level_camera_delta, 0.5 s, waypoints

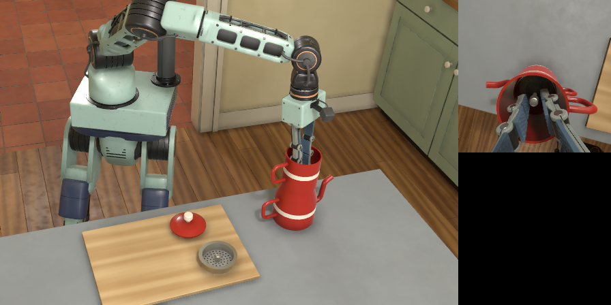R 243 914 1216, 10 99 -8, -65 1 -76, 21. Camera 1094, 4 59 80, 100 -7 0

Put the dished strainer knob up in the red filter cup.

R469440475500500500500
